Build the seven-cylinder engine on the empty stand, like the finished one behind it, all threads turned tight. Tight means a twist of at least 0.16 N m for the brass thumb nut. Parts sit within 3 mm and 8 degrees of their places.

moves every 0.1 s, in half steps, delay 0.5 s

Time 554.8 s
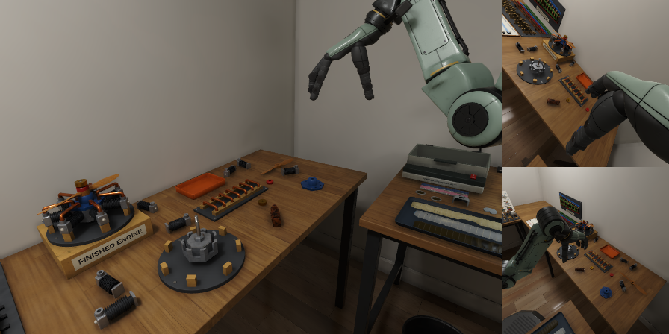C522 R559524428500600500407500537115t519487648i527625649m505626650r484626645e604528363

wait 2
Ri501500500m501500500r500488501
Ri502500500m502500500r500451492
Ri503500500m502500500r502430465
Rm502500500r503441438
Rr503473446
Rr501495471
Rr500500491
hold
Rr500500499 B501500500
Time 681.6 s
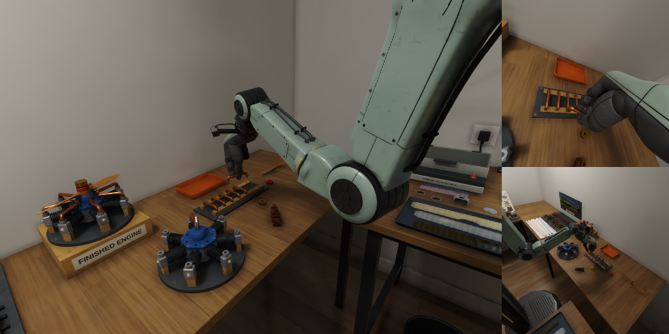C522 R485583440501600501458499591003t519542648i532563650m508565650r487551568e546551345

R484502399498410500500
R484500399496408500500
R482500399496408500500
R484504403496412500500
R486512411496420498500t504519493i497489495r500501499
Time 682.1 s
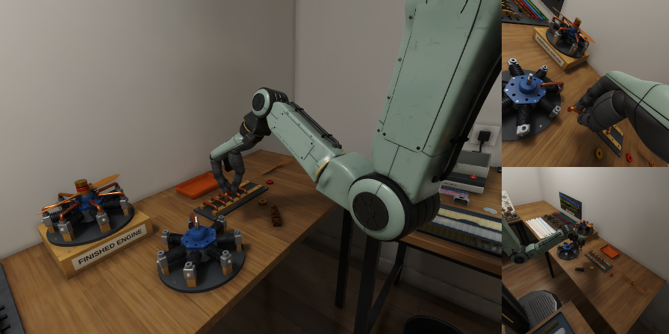C522 R481583415501600501407500537003t519542648i532563650m508565650r487551568e552553338

R489526428496436498500
R492544450496456500500
R495548472496474500500
R498534490
R500518498
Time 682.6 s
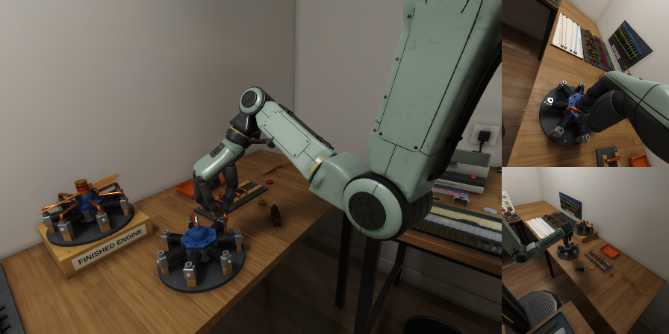C522 R477583388500600502411501454003t519542648i532563650m508565650r487551568e549552339

R500508500500500500500
R500504500
hold
hold
R500498502494508506500
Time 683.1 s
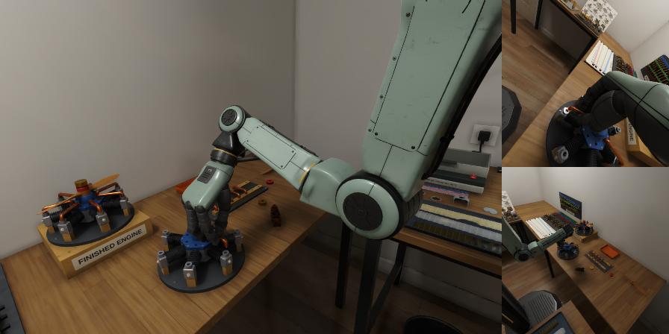C522 R475592376500600500434500425003t519542648i532563650m508565650r487552567e547552339

R502498502489514513500
R502502502490510508500
R500504500
R500506500
R500508500
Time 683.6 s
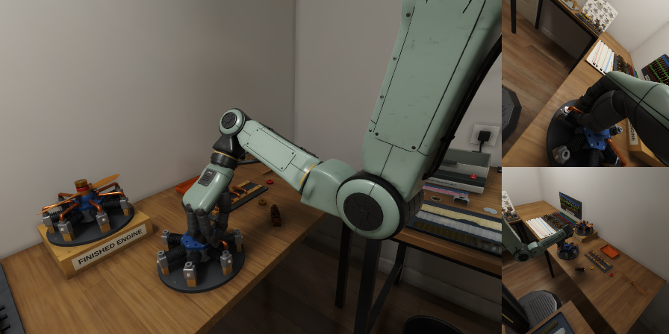C522 R475594376499600500433499425003t519542648i532563650m508565650r487552567e547552339

R500508500
R500508500
R500508500
R500508500
hold
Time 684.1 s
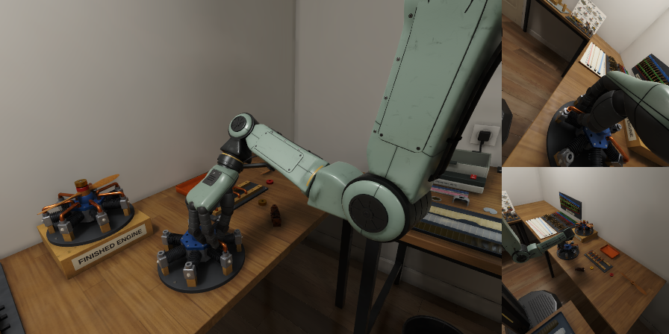C522 R475595376494600494429492430003t519542648i532563650m508565650r487552567e549553338

hold
R500500500t503515496i497492497m500493497
Rt501505499i499497499m500498499
Rt500499500i501500500m499500500
R500500500i501501500m500501500
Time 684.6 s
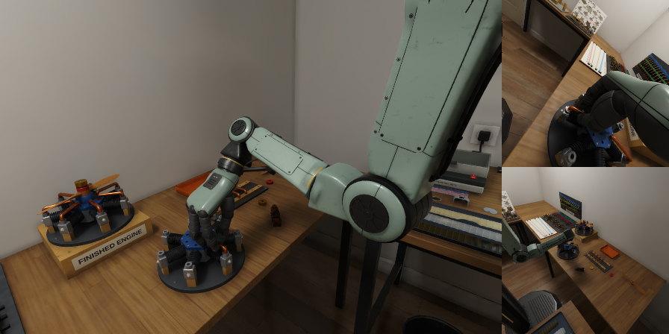C522 R475597376494600494429492430003t519542648i532563650m508565650r487552567e549553338

hold
Rt500500499i499501500m500501500
Rt500497500i499503500m500503500
Rt500493500i500509499m500509499r500498504
Ri500510499m500508499r500497507
Rt501498500i499507500m500505500r500497509
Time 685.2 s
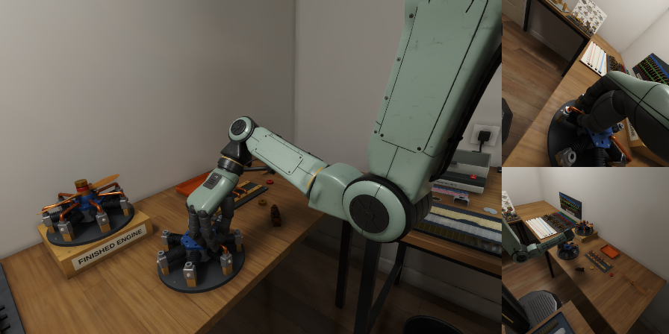C522 R475596376494600494429492430007t519540648i532565650m508567650r487552567e549553338

R500498500t501500501i499504501m500502501r500499507
R500490500t500497500i499505500m500505500r500500505
R500478502500502500500t500493500i500508500m500508500r500500503
R500452510500510500500t500493500
R503428522500520500500t500496500m500504500r500500501
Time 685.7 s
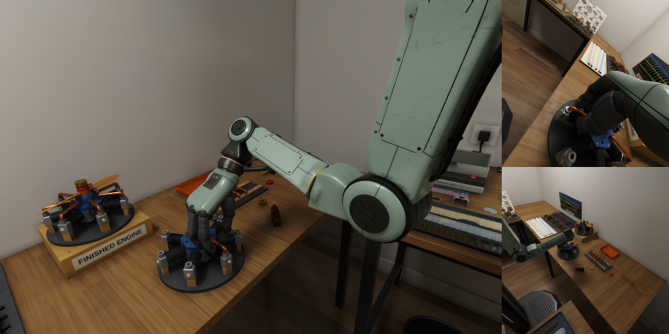C522 R475597376494600494429492430021t519534648i532574649m508575649r487549572e550553338

R506424544500540500500t500499500i500502500
R507436564500560498500
R509460580500574498500
R510484590502584498500
R510496594502590496500
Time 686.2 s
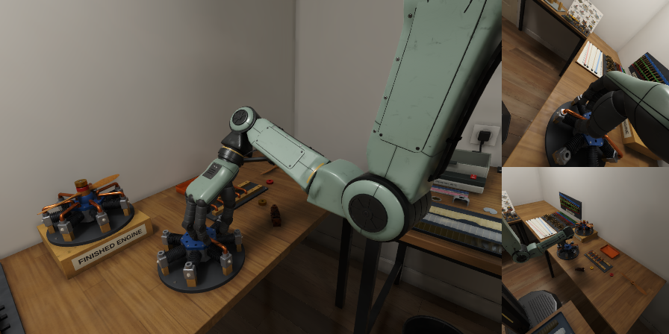C522 R475588377494600495425492434036t519528648i531583650m508583650r487548579e549553338

R510500594502590496500
R510500592502586498500
R508500590502584498500
R508502586502582498500
R508502584502580498500
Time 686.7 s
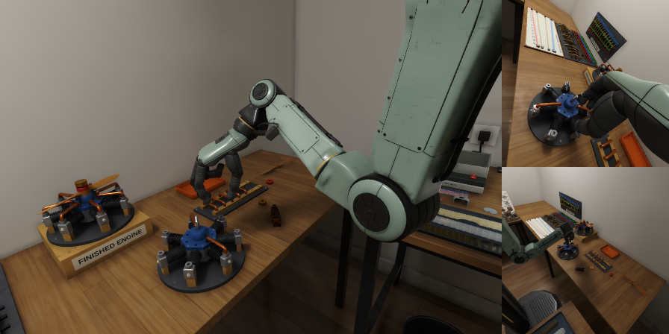C522 R477576398494600499400494493037t519528648i531584650m508584650r487549579e552553338

R508500584502578498500
R508500586502578498500
R508502586500578498500
R508504586500580498500
R508506586500580498500
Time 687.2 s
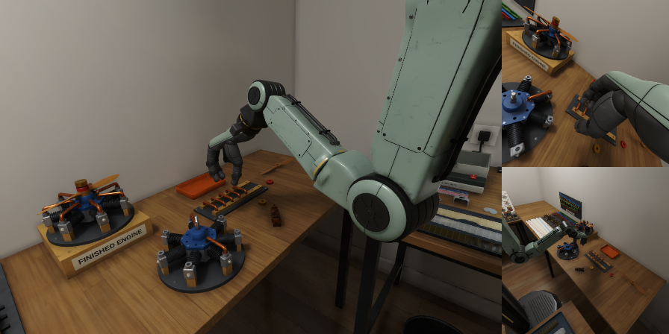C522 R480577422497600501426497567037t519528648i531584650m508584650r487549579e551553338

R507516580500574498500
R507528572500568498500
R507536564500562498500
R506542552500550498500
R506548542500538498500
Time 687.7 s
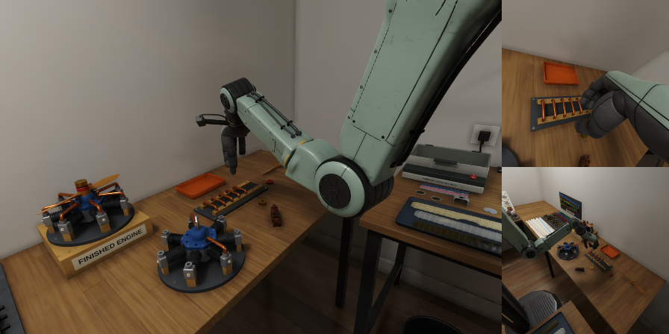C522 R482577446499600501492499600037t519528648i531584650m508584650r487549579e541549349

R504552538500534498500
R503556532502532498500
R503564524502524500500
R503552514500514500500
R500528506
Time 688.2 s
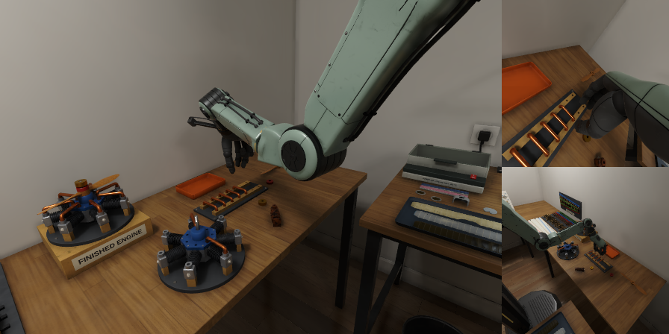C522 R484586464499600500548501588037t519528648i531584650m508584650r487549579e527540366

R500510502
R500504498
hold
hold
R500502500
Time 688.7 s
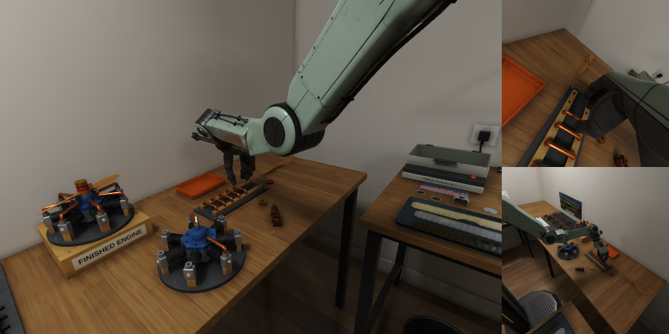C522 R485601471500600499566500575037t519528648i531584650m508584650r487549579e520532377

R500506500t500504500i500496500m500497500
R502512500t500505500i500495500m500495500
R500518500i500495500
R500524500t500504500i500495500m500495500
R500522500t500503500i500495500m500495500
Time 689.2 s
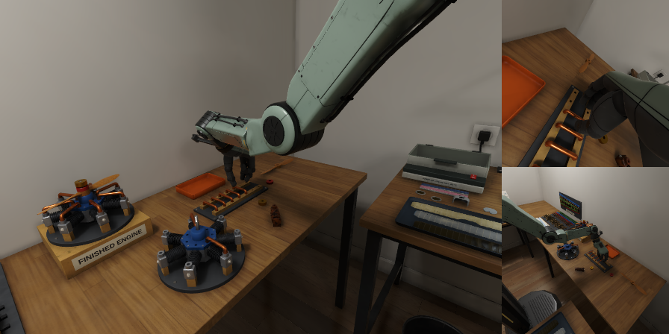C522 R485602470500600500566500575037t519528648i531584650m508584650r487549579e520531377

R500518500t500503500i500495500m500495500
R500514500t500503500i500495500m500495500
R500510500t500504500i500495500m500495500
Rt500504500i500494500m500495500
Rt500504500i500494500m500495500
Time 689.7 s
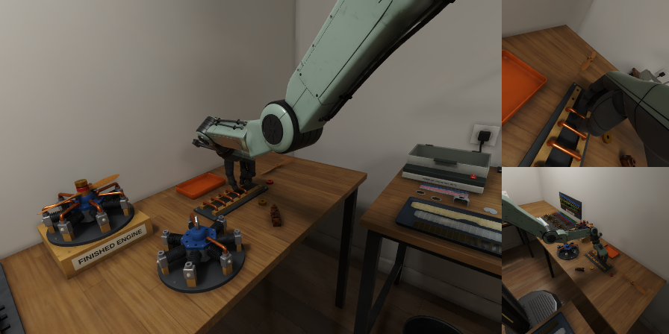C522 R485606470500600500566500575025t520533648i531578650m508578650r487549579e519531378

Rt500504500i500494500m500495500
Rt500504500i500494500m500495500
Rt500502500m500495500
Rt500504499i499497499m500499499
Rt501512496i498494497m500496497r500500497
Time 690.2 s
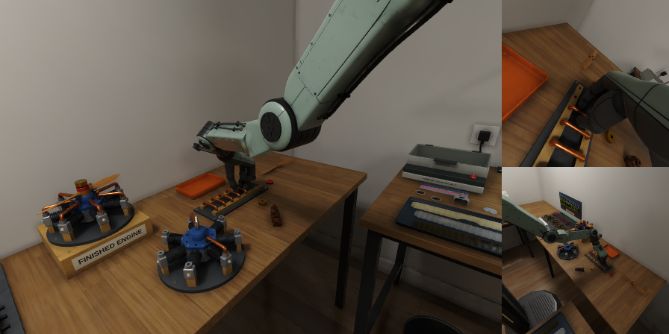C522 R485609471500600500566500575012t520539648i531569650m508570650r487549579e519530379

Rt502520493i498491495m499493495r500500496
R500498498t502520493i498490496m499492496
R500492498i498489496m499491496r500500497
R500482498i497489496r500500497
R500460494500496500500r500500497
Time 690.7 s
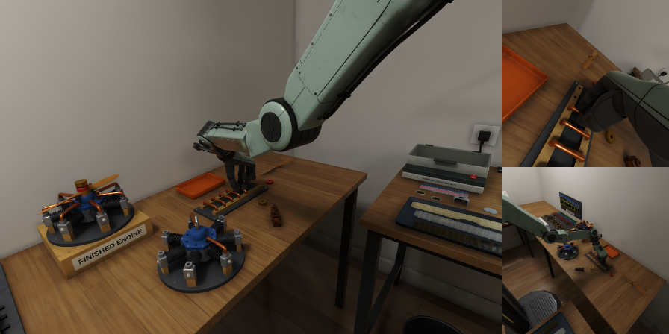C522 R485609471500600500566500575005t520541649i531565651m508565650r487549579e519530379

R497440486500488500500r500501497
R493438472500478500500r500501497
R490448458500470500500
R490456452500466500500r500501497
R487470438500454500500
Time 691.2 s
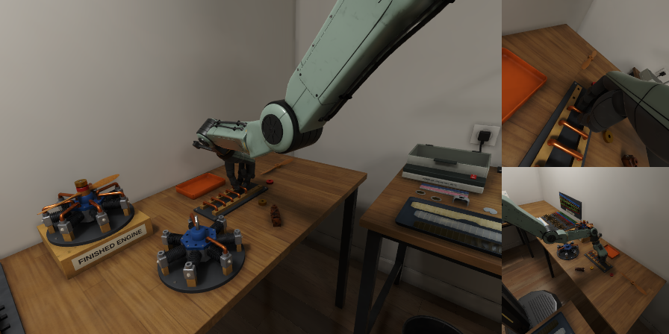C522 R485606470500600500566500576003t520542648i531564650m508565649r487549574e519531378

R483486425500442500500
R482494413500436500500r500501499
R480498401498426500500
R477502391498418500500
R475502391500418502500
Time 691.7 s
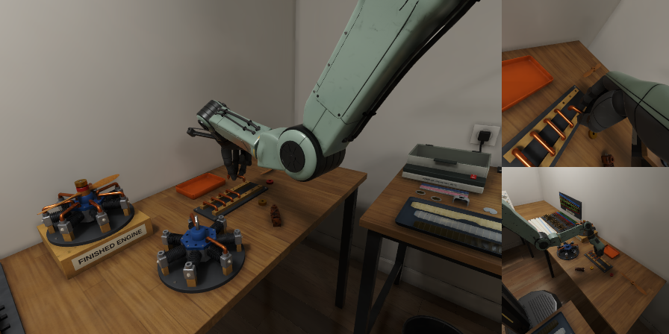C522 R483591460500600500544500590003t520542648i531564650m508565649r487550569e527540366

R475502391500418502500
R475500391498418500500
R478500397498422500500
R480502411498432502500
R485504429498446502500
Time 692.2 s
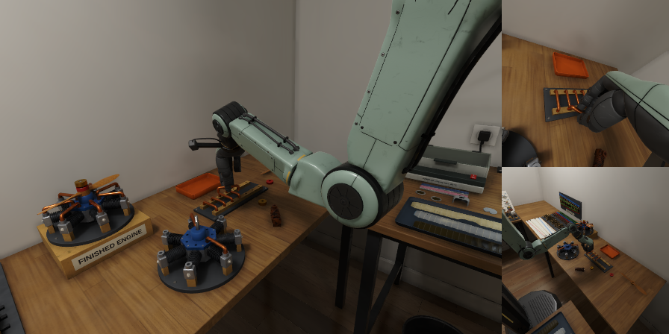C522 R477590434501600500477500597003t520542648i531564650m508565649r487551568e543551344

R490510454496464500500
R493516476496480500500
R498516490
R500514498
R500508500
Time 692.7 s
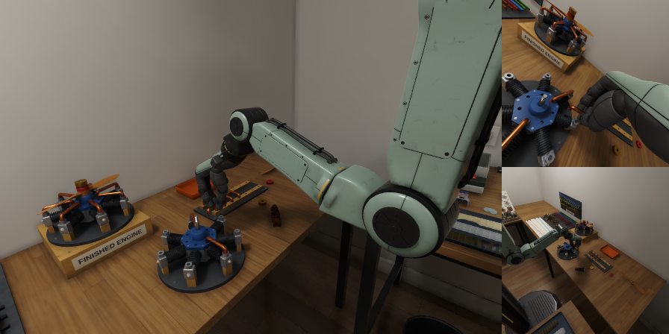C522 R471590407500600502420499560003t520542648i531564650m508565649r487551568e555553331

hold
hold
R500500498502498508500
R502500496503498512500
R504502498502500508500
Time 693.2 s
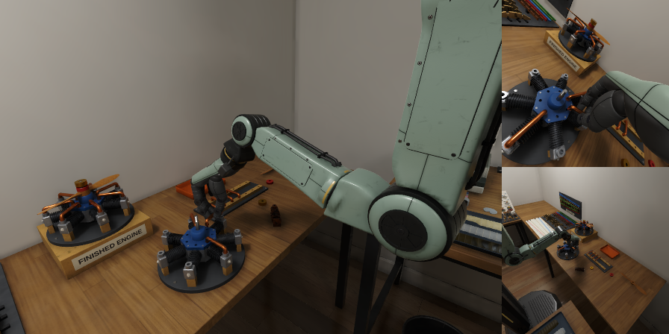C522 R470594402500600500413500549003t520542648i531564650m508565649r487551568e556554329

R500504500
R498508500
R498508500
R500508500
R502508498
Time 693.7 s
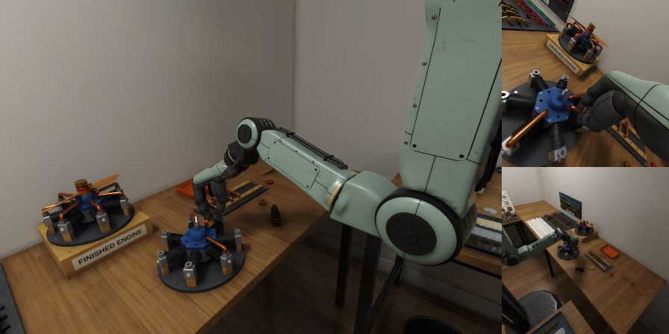C522 R470594401495600501412495548003t520542648i531564650m508565649r487551568e558554327

R502508498
R500508500
hold
hold
Rt501515495i498492497m500494497
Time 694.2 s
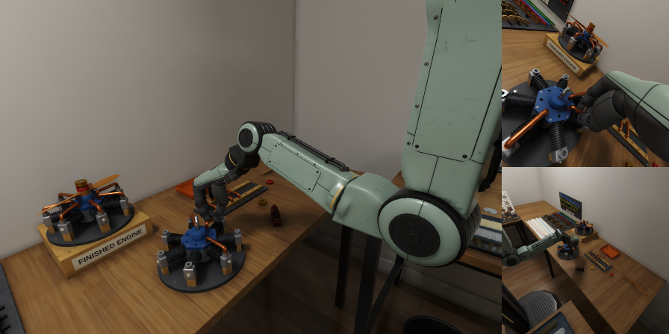C522 R470596401494600502412494548003t520542648i531564650m508565649r487551568e558554326

R500500500t500505499i499497499m500498499
Rt500499500i500501500m500501500
hold
Rt500499500i500501500m500501500
hold
Rt500497500i500503500m500503500
Rt500494500i500507500m500508500r500499503
Ri500508500r500498507
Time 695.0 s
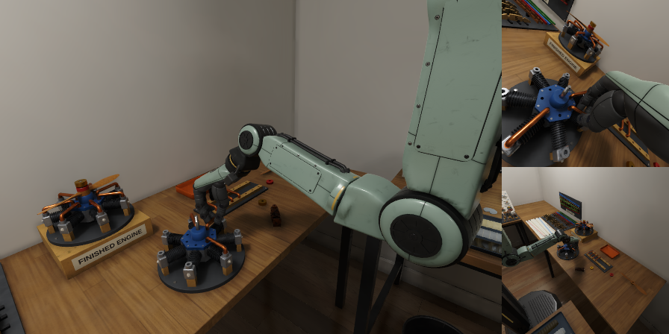C522 R470597401494600502412494548006t519541648i531566650m508566650r487551568e559554326

Rt500498500r500497508
R500496500r500499507
R500488500t500497500i500504500m500504500r500499505
R500478504500504500500t500494500i500507499m500507500r500500503
R503468516500512500500t500492500i500509499m500509500r500500502
R503464530500524500500t500495500i500506500
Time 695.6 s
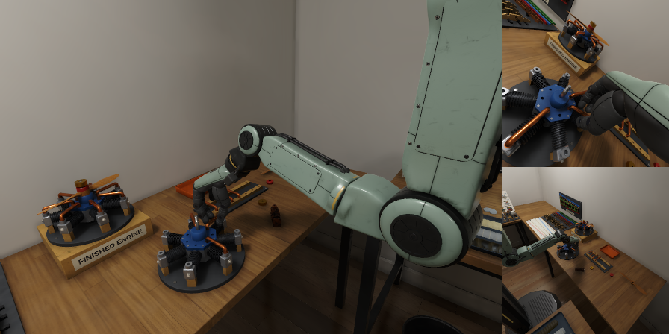C522 R470597401494600502412494548020t519535648i531573650m508574650r487549573e559554326

R506478554498546498500t500498500
R509492578498564498500
R510498588500570498500
R510500588500572498500
R512500590500574498500
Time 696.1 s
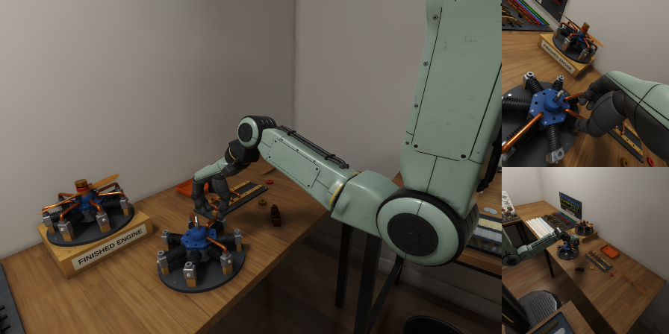C522 R471591404494600502416494554035t519529648i531582649m508583650r487548579e558554327

R512500594500576496500
R512500596498578496500
R512500596498578498500
R512500592500576498500
R511506580500566498500
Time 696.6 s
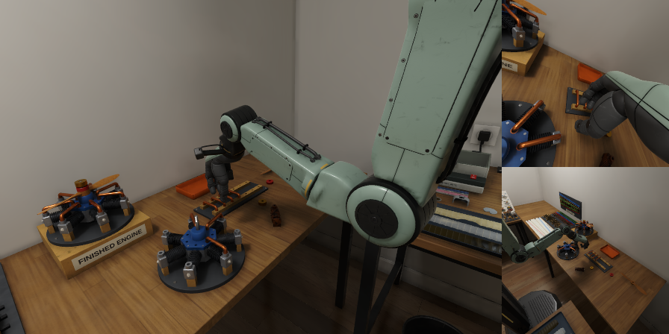C522 R474589425497600502463497593037t519528648i531584650m508584650r487548580e550553335

R509514568500554498500
R509522560500548498500
R508536546500538500500
R505550532500528500500
R503544516500514500500
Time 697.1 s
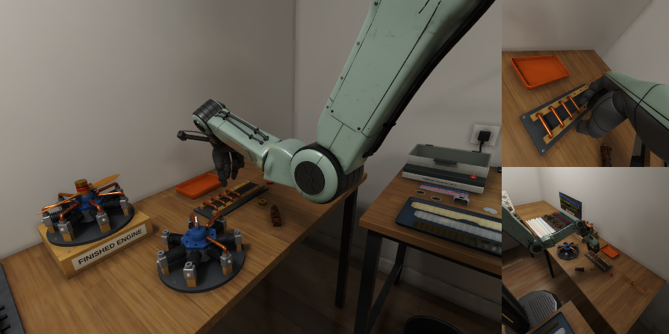C522 R477590451499600501534499594037t519528648i531584650m508584650r487549580e531546355

R500524506500504500500
R500510500
R500502500
hold
hold
